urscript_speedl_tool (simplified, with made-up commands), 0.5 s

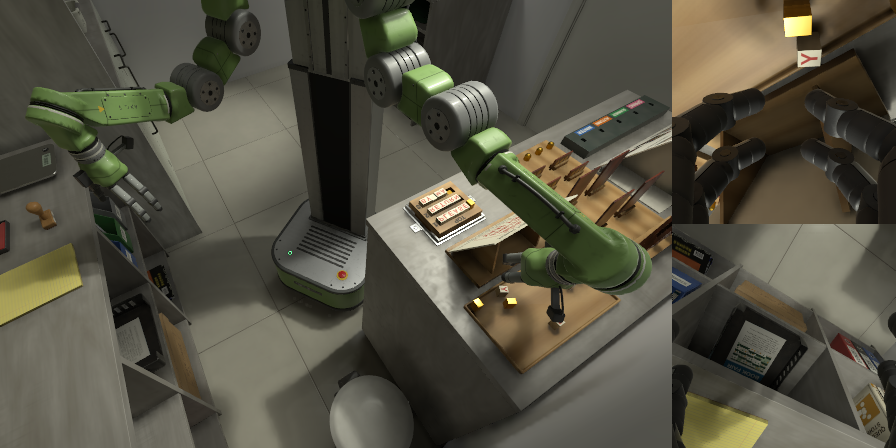R -521 617 540, 0 100 0, 89 0 -45, 126, tips 18 -74 147, 18 74 147, -18 74 147, -18 -74 147. L 362 646 347, 5 90 43, -99 -1 14, 24, tips 19 20 147, 18 -20 147, -18 -20 146, -18 20 147. Base. Camera 736, -3 80 60, 100 4 0

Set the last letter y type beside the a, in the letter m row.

right: speedl(in_tool([0.000, 0.000, 0.000, 0.00, 0.00, 0.00]), a=5)
right: rq_move(0)
right: set_thumb([0.000, 0.000, 0.000])
right: set_index([0.000, 0.000, 0.000])
right: set_middle([0.000, 0.000, 0.000])
right: set_ring([0.000, 0.000, 0.000])
left: speedl(in_tool([0.020, 0.032, 0.040, -0.02, 0.11, -0.11]), a=5)
left: rq_move(206)
left: set_thumb([0.000, 0.000, 0.000])
left: set_index([0.000, 0.000, 0.000])
left: set_middle([0.000, 0.000, 0.000])
left: set_ring([0.000, 0.000, 0.000])
set_base([0.000, 0.000, 0.000])
